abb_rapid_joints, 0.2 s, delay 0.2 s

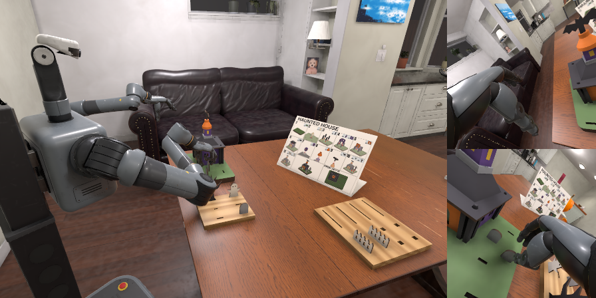R joints 48 34 -59 109 14 -104 93, 586 -73 110, 12 -5 -99, 88 -47 13, 26, tips 16 26 123, 25 68 124, 6 68 124, -13 40 64. L joints 32 81 -27 122 43 -58 56, 628 289 272, 34 0 -94, -94 0 -34, 96, tips 17 13 122, 29 -106 123, 6 -107 125, -18 -107 121. Torso joints 587. Base. Camera -152 -847 673, 68 61 -42, 67 -74 1
T_ROB_R: MoveAbsJ [47.7,34.3,-58.6,109.4,14.3,-103.7,93.4], vmax, fine, tool0;
T_ROB_R: g_MoveTo 25.9;
T_ROB_R: Set_thumb [16.1,25.8,123.0];
T_ROB_R: Set_index [25.5,68.5,124.2];
T_ROB_R: Set_middle [5.6,67.9,124.1];
T_ROB_R: Set_ring [-13.2,40.3,64.4];
T_ROB_L: MoveAbsJ [32.3,80.9,-26.6,122.4,43.2,-58.5,56.3], vmax, fine, tool0;
T_ROB_L: g_MoveTo 96.0;
T_ROB_L: Set_thumb [16.9,12.7,122.0];
T_ROB_L: Set_index [29.1,-106.0,123.5];
T_ROB_L: Set_middle [5.6,-106.9,124.6];
T_ROB_L: Set_ring [-18.0,-107.0,121.0];
Set_torso [587.3];
Set_base [0.0,0.0,0.0];

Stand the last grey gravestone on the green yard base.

T_ROB_R: MoveAbsJ [41.6,48.1,-49.7,122.5,21.5,-91.3,79.5], vmax, fine, tool0;
T_ROB_R: g_MoveTo 26.4;
T_ROB_R: Set_thumb [17.1,25.5,124.0];
T_ROB_R: Set_index [25.4,68.4,125.0];
T_ROB_R: Set_middle [5.6,68.5,124.0];
T_ROB_R: Set_ring [-13.3,40.1,65.9];
Set_base [0.0,-0.1,0.0];
